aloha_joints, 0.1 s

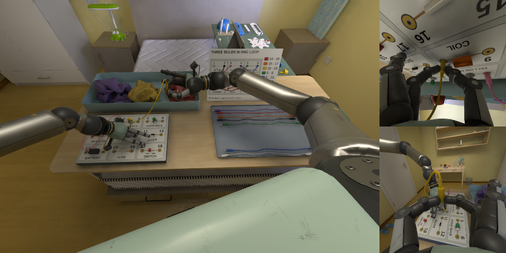R joints 53 49 -61 86 -28 50 143, 601 -85 286, 7 100 0, 100 -7 0, 5, tips 0 -13 129, 23 91 139, 0 9 130, -23 82 143. L joints 82 43 -107 96 -37 -5 1, 601 119 60, 29 -42 -86, 75 65 -6, 4, tips 0 11 143, 23 -78 145, 0 -11 145, -23 -89 140. Torso joints 767. Base. Head -19 54. Camera 122 -24 684, 55 -19 -81, -32 -95 0
[1.437, 0.745, -1.873, 1.670, -0.652, -0.091, 0.010, 0.03, 0.000, 0.011, 0.143, 0.023, -0.078, 0.145, 0.000, -0.011, 0.145, -0.023, -0.089, 0.140, 0.925, 0.861, -1.059, 1.495, -0.489, 0.874, 2.490, 0.04, 0.000, -0.013, 0.129, 0.023, 0.091, 0.139, 0.000, 0.009, 0.130, -0.023, 0.082, 0.143, 0.767, 0.000, 0.000, 0.000, -0.323, 0.944]

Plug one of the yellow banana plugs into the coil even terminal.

[1.436, 0.739, -1.874, 1.665, -0.663, -0.090, 0.015, 0.03, 0.000, 0.012, 0.143, 0.023, -0.078, 0.145, 0.000, -0.011, 0.146, -0.023, -0.089, 0.140, 0.926, 0.862, -1.058, 1.496, -0.489, 0.873, 2.492, 0.00, 0.000, -0.011, 0.127, 0.023, 0.091, 0.139, 0.000, 0.003, 0.127, -0.023, 0.082, 0.142, 0.766, 0.000, 0.000, 0.000, -0.321, 0.944]
